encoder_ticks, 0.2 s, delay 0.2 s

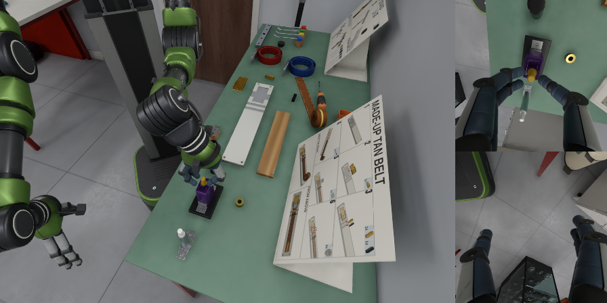R joints 2 47 29 -2 -116 -2, 635 -246 906, 0 0 -100, 100 0 0, 126, tips 0 -75 146, 12 74 147, -12 74 147. L joints -16 28 77 -34 -92 -112, 641 108 987, -4 -6 -100, 55 83 -8, 22, tips 0 20 145, 12 -19 146, -12 -19 146. Torso joints 736. Base. Camera 957 72 1507, -58 20 -79, 33 94 -1
2074,2583,2377,2030,729,2020,126,0,-75,146,12,74,147,-12,74,147,1860,2366,2925,1664,996,769,22,0,20,145,12,-19,146,-12,-19,146,736,0,0,2048

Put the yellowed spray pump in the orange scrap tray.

2074,2584,2377,2030,729,2020,126,0,-75,146,12,74,147,-12,74,147,1861,2367,2920,1664,999,771,13,0,13,145,12,-14,146,-12,-14,146,736,0,0,2048
